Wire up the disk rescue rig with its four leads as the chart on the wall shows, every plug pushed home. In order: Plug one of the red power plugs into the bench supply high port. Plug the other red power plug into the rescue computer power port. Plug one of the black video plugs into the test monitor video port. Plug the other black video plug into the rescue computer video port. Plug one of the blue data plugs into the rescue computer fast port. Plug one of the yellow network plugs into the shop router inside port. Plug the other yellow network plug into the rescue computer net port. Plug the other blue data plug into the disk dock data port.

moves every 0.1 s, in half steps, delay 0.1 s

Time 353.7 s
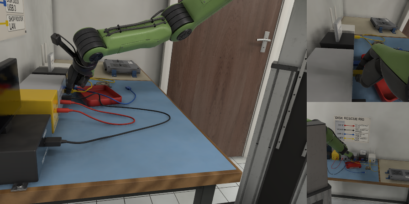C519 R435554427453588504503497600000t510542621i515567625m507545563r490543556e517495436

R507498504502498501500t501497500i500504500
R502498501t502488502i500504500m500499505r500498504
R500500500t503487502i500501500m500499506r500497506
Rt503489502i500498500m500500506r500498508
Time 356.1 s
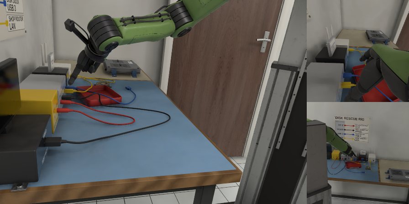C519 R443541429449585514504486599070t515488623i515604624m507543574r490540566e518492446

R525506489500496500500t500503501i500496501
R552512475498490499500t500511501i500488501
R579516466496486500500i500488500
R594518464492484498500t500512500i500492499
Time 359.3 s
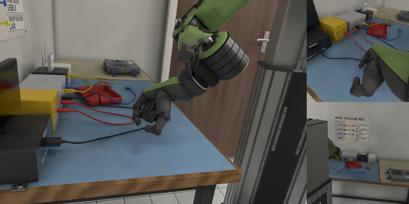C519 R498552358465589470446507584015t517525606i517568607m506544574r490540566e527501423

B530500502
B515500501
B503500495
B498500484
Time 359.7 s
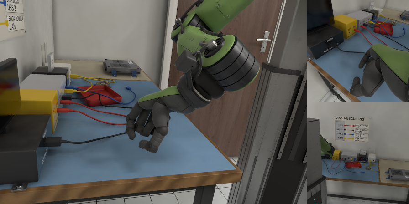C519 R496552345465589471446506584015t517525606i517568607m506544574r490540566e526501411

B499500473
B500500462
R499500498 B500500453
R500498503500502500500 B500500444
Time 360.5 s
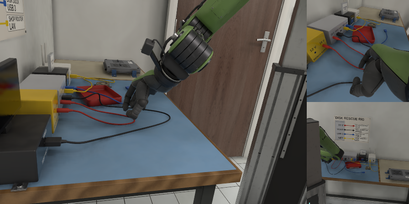C519 R487552383458589482472506596015t517525606i517568607m506544574r490540566e532501434

R499500502500500500500 B500500419
B500500418
B500500419
B500500421
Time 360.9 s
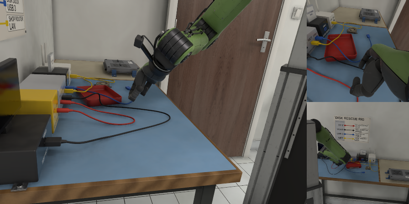C519 R487552416455589493496506600015t517525606i517568607m506544574r490540566e542501455

B500500424
B499500429
B499500435
B500500443
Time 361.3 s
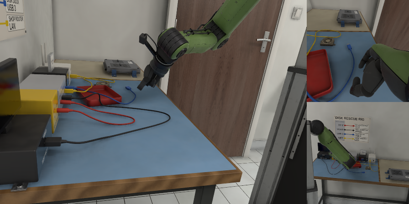C519 R494552445454589503517506598015t517525606i517568607m506544574r490540566e557501471

B500500452
R500500498 B500500462
R500498498 B500500472
R500498498 B500500482
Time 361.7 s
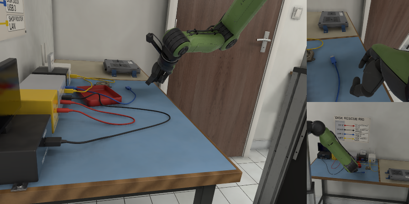C519 R501552461455589509530506595015t517525606i517568607m506544574r490540566e568501480

B500500492
R498500498
hold
hold
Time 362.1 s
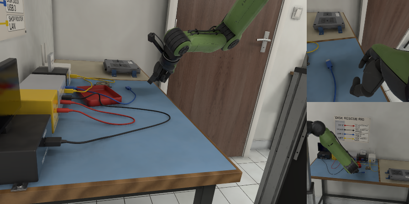C519 R502552464455589510533506594015t517525606i517568607m506544574r490540566e571501481

hold
R500498500
R500490500e500490500
R500478500e500476500
R500470500e500468500
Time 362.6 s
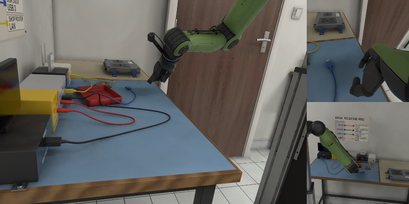C519 R502551464456589510533506594015t517525606i517568607m506544574r490540566e571499481

R500476500e500474500
R500488500
hold
hold
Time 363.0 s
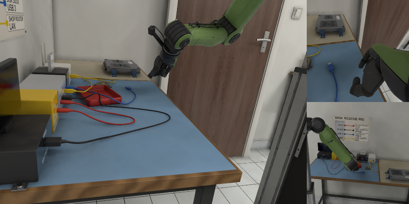C519 R502547464455589510533506594015t517525606i517568607m506544574r490540566e571496481

hold
R482506503500508504500
R460512508498520506500
R441518512498530508500
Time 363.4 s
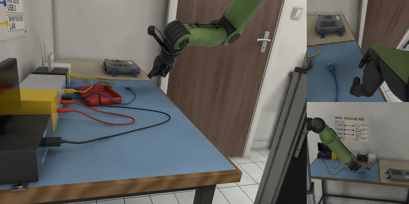C519 R500547465454588511536507593015t517525606i517568607m506544574r490540566e568498479

R431520515498538508500
R433516515498542508500
R445510512500542506500
R468502509500534504500
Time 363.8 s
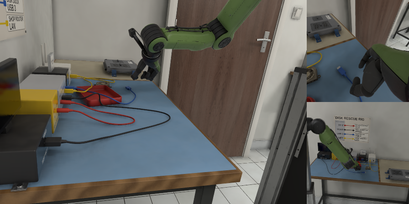C519 R487551468454586521557510581015t517525606i517568607m506544574r490540566e558501470

R486496503502524500500
R496496502502512500500
R500498500500504500500
hold
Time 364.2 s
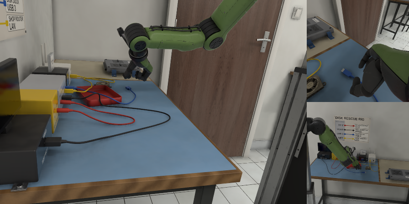C519 R483551469458586530571510569015t517525606i517568607m506544574r490540566e551501464

R500498500500500500500
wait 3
R500500502
hold
hold
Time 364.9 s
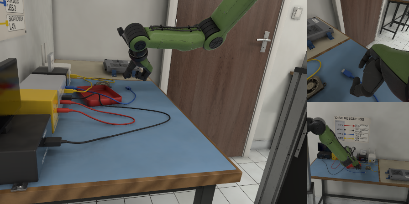C519 R483551469458585531571510569015t517525606i517568607m506544574r490540566e551501464

hold
R494512510500510494500
R489522520500520488500
R485526521501524484500
R487524520501522484500
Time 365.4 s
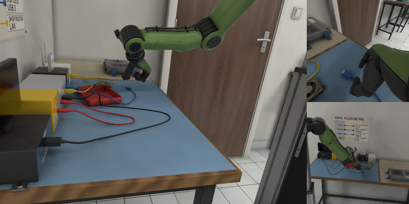C519 R482554472466587535578506562015t517525606i517568607m506544574r490540566e545500459

R489520518499520486500
R491520518496518488500
R491520518496516488500
R491520516494512492500
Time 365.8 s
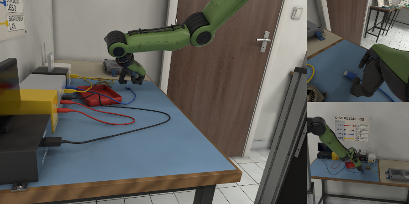C519 R480558476479590537586498551015t517525606i517568607m506544574r490540566e537498453

R494522510
R498524506496502502500
R500522504
R498516502498500502500
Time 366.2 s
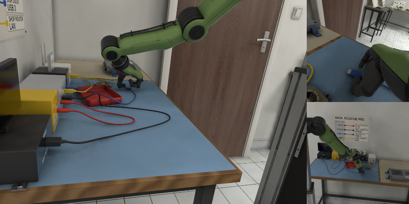C519 R479564479485592535588497547015t517525606i517568607m506544574r490540566e531495449

R498510502
hold
hold
Rt500503501i500496501
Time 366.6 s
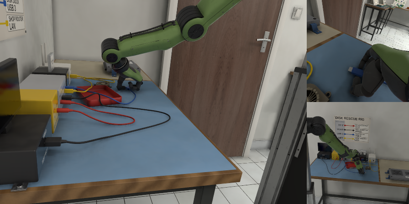C519 R479566479484593534588498547015t517526606i517568607m506544574r490540566e530494448

Rt500504501
R502502500500500500500i500495500
R504502502t500504500i501494499
Rt500503500i501494500
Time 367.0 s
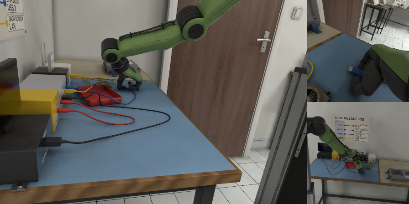C519 R478566478483592534588499547011t518528606i518564608m506544574r490540566e530494448

R504502504t500503500i501495500
Rt500503500i501495500
Rt500500499i500499499
Rt500502499i500497498m500499498r500500499
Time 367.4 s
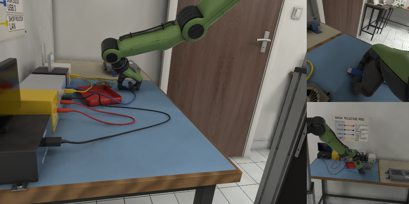C519 R478566479483592534588499547006t518530606i519558609m506544574r490540566e530494448

Rt500504498i500495497m500500497r500500497
Rt500505498i501495497
Rt500506498i501493497m500500497r500500497
R502500500m500500497r500500497
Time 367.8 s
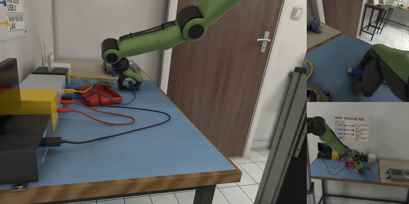C519 R479566479484592534588498547004t518532606i518559608m507544572r490540563e530494448

Rt500504498m500500497
Rm500500497r500501497
R500500500t500505497i502490495m500500497r500501497
R500490500502500500500t501510495i503486492m500500497
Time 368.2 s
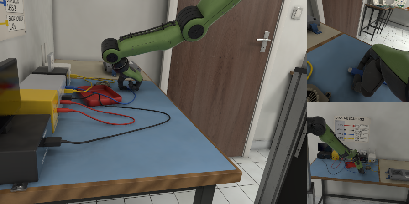C519 R479566479484592534588498547004t518533606i518559609m507544568r490541559e531494449

R500480500t501513493i503484490m500500497r500501498
R500474500502500498500t501509495i503487492m500500497r500501498
R498470500502498498500t500504498i501491495
R490462510502492496500m500501498r500501499
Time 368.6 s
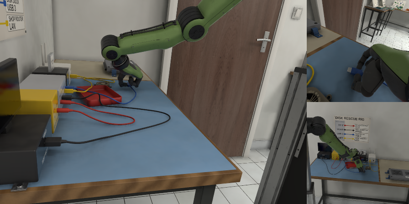C519 R479562479485592536588496547003t518533606i522559609m507544564r490542557e531495450

R483452521500484494500
R475444535498472492500i502491495
R468442545496462488500
R468442549497456484500
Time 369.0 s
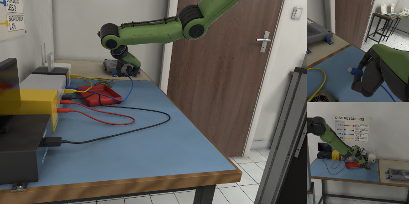C519 R474551484484593533580493560004t518533606i518559609m507545562r490543556e532493456

R468444545499456484500
R470444543501456484500
R472448541503458484500
R477456533502466488500
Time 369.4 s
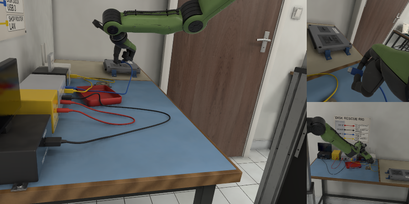C519 R468539494486595527555485582004t518533606i518559609m507545562r490543556e533488465

R485468523502476490500
R492484512502486496500
R498494504
hold
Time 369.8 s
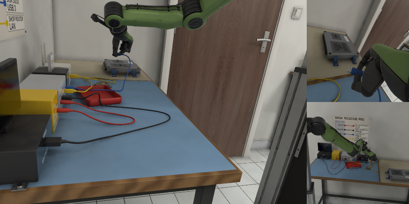C519 R465534498487596526541481589004t518533606i518559609m507545562r490543556e534485470

hold
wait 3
R502502500
hold
hold
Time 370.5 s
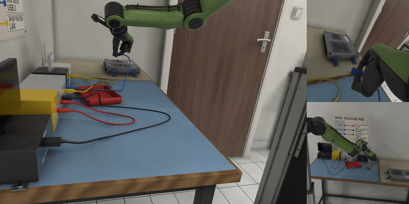C519 R465534498487595527541481589004t518533606i518559609m507545562r490543556e534485470

hold
B500500504
B500500519
R500498496 B500500538
B500500552
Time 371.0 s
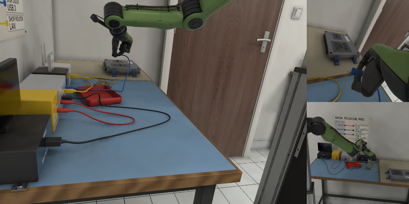C519 R463534495486596526539481590004t518533606i518559609m507545562r490543556e533485469

B500500556
B500500551
B500500536
B500500516
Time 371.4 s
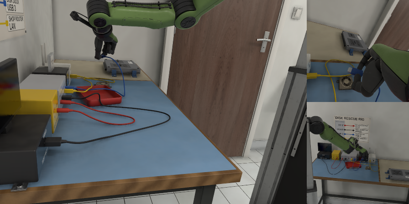C519 R449534467482596524524481595004t518533606i518559609m507545562r490543556e522485452

R501500504
hold
hold
hold
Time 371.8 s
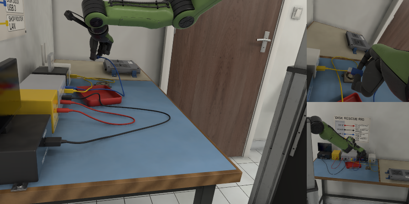C519 R449534465482595523522481596004t518533606i518559609m507545562r490543556e522485452

hold
R500504500500500500500
R500518500e500518500
R500534500i502490494e500536500
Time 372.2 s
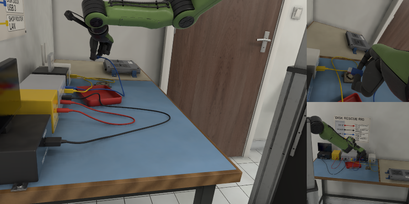C519 R449534465482595523523481596004t518533606i518559609m507545562r490543556e522485452

R500546498e500546500
R500546500e500544500
R500540500e500542500
R500522500e500528502
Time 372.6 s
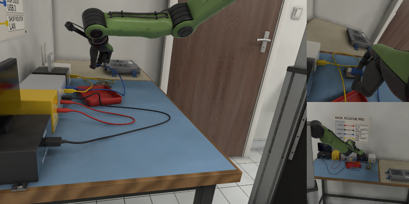C519 R449544465482596523523481596004t518533606i519559609m507545562r490543556e522496452

hold
hold
hold
hold
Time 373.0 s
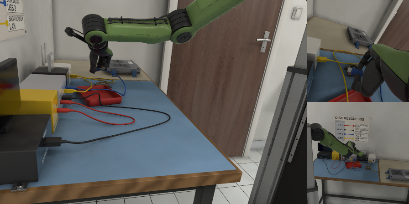C519 R449546465482595524523481595004t518533606i519559609m507545562r490543556e522497452

R489506503500490500500
R473508508500478500500
R460512511500466502500t500503499
R453520507497460503500
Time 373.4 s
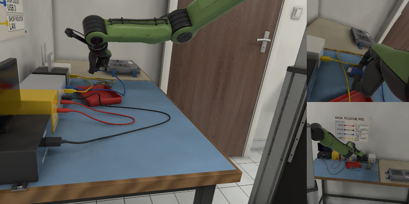C519 R446547466480596522515481597004t518533606i519559609m507545562r490543556e522497453

R453536491491464510500t501505498i502489493
R455548475486470515500t500507497i502488492
R467546465484478515500t501509496i503486491
R477534466487486511500t501510495i503485490
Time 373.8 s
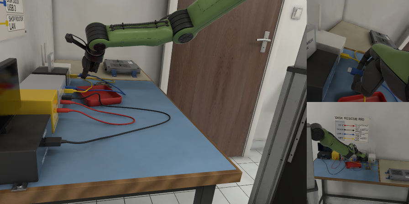C519 R436554464470595510491486599004t518533606i519558609m507545562r490543556e523498453

R489518479492494508500t502512494i504484489
Rt501507497i503488492
R500502498t500504499i502491494
R500500498500500500500
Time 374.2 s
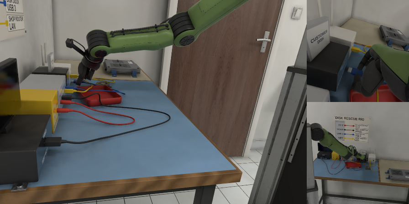C519 R433558459464593502486492599004t518533606i520558609m507545562r490543556e524500452

hold
Rt501504498
hold
R500500500
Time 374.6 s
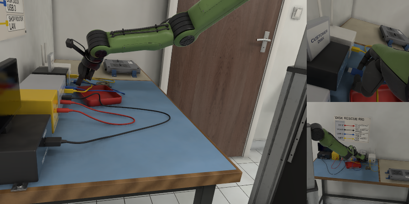C519 R433558459464593502486492599004t517532607i518558608m507545562r490543556e524500452

hold
R502496500
R504484499502500500500
R506472501506502501500
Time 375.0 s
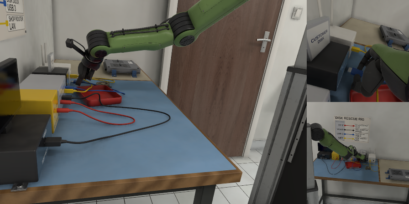C519 R433558459464593502486492599004t518532607i518558608m507545562r490543556e524500452

R510462502508502502500
R510460502508502502500
R506468499506502501500
R504480501
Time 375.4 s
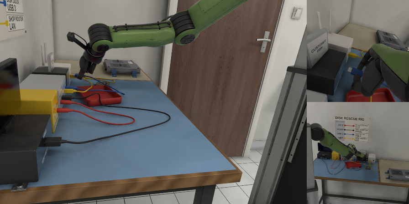C519 R434551460463593507487487598004t518532607i518558608m507545562r490543556e525498456

R502490500
hold
hold
R500500500500500500500
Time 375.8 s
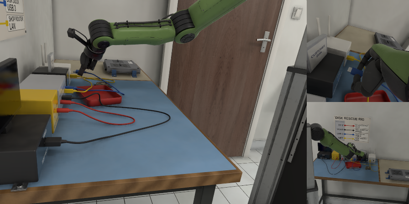C519 R435549460463592509488486598004t518532607i518558608m507545562r490543556e525497457

hold
hold
R499500498
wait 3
B500500496
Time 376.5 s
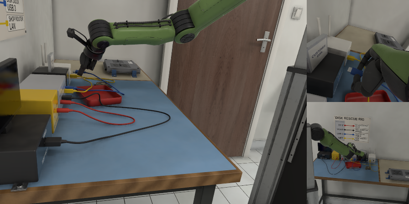C519 R435549460463592509488486598004t518532607i518558608m507545562r490543556e525497456

B500500483
B500500465
R501500504 B500500453
B500500453
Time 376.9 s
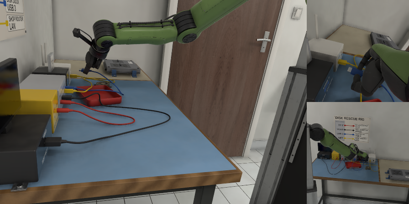C519 R439549472464593511494486599004t518532607i518558608m507545562r490543556e528497461

Rt499505497i502492495 B500500464
B500500483
R499498494
hold
